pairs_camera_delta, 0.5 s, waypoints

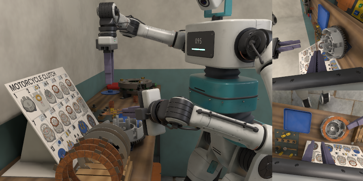R -102 -39 992, 1 98 20, -11 20 -97, 26. L -31 72 854, -53 7 84, 15 99 1, 2. Base. Camera 1196, -2 -98 -20

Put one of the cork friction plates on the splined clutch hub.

L: position x=+0 y=+16 z=+2 rotation rx=-0.2 ry=+0.0 rz=+0.0 grip=-2 | base forward=+0 left=+0 turn_left=+0.0
